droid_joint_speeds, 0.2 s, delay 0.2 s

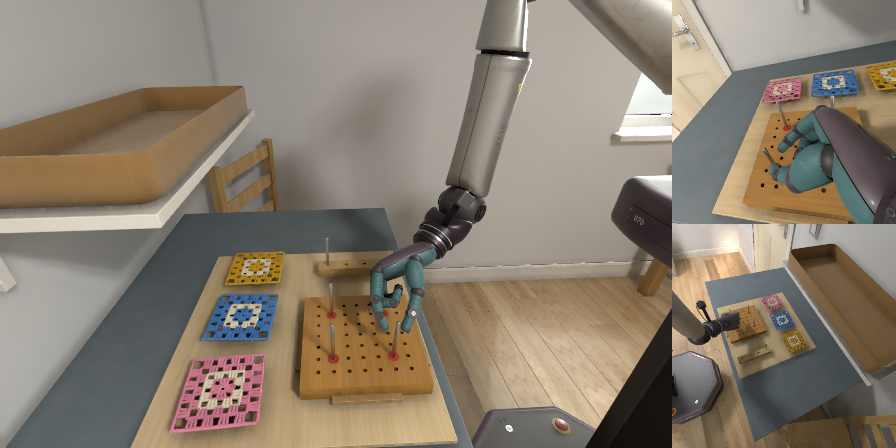R joints 35 61 7 115 110 53 -114, 492 -9 884, 12 77 -63, 99 -15 0, 7, tips 16 31 124, 16 63 126, 7 43 73, -10 40 65, -22 40 58. Torso joints 764. Base. Camera 591 362 1263, -3 -87 -49, -100 4 -1

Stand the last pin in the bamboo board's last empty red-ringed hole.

[0.20, 0.00, -0.10, -0.33, -0.11, 0.01, 0.41, 0.93, 0.000, 0.000, 0.000, 0.000, 0.000, 0.000, 0.000, 0.000, 0.000, 0.000, 0.000, 0.000, 0.005, -0.005, 0.004, 0.000, 0.000, 0.000, 0.00]
